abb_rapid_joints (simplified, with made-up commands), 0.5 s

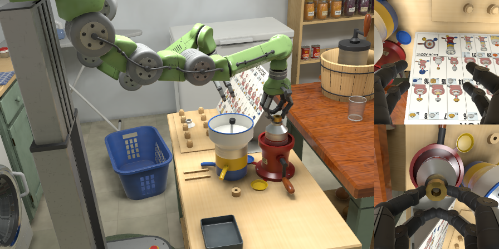R joints -16 48 15 34 143 119 -33, 655 -10 234, -1 7 -100, -99 -16 0, 24, tips 19 -20 146, 18 20 146, -18 4 141, -18 -6 141. L joints 0 -21 58 84 135 127 45, 519 198 258, 34 0 -94, 1 100 0, 88, tips 18 52 146, 18 -52 147, -18 -52 147, -18 52 147. Torso joints 771. Base. Camera 222 -1206 856, 8 88 -46, 99 -13 -7
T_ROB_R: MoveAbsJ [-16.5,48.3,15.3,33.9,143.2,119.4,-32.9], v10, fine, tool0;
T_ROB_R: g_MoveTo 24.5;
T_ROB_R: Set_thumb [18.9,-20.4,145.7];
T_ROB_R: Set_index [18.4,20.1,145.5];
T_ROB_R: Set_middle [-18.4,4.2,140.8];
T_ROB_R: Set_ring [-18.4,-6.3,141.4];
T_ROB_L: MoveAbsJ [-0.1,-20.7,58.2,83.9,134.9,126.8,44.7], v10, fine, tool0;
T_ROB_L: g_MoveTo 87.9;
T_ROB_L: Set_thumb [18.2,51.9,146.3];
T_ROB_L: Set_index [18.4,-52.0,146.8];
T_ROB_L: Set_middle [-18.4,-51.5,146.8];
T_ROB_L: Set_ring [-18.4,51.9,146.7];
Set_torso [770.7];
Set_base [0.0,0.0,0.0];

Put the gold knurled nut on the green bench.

T_ROB_R: MoveAbsJ [-16.4,47.0,22.1,26.0,139.9,121.9,-101.5], v80, fine, tool0;
T_ROB_R: g_MoveTo 9.3;
T_ROB_R: Set_thumb [18.0,-0.3,137.6];
T_ROB_R: Set_index [18.4,-9.8,132.6];
T_ROB_R: Set_middle [-18.4,-8.7,133.8];
T_ROB_R: Set_ring [-18.4,7.7,134.4];
T_ROB_L: MoveAbsJ [-0.1,-20.6,58.2,83.8,134.8,126.9,44.6], v10, fine, tool0;
T_ROB_L: g_MoveTo 88.0;
T_ROB_L: Set_index [18.4,-52.2,146.8];
T_ROB_L: Set_middle [-18.4,-51.7,146.9];
T_ROB_L: Set_ring [-18.4,51.7,146.7];
Set_base [0.1,-0.1,0.0];
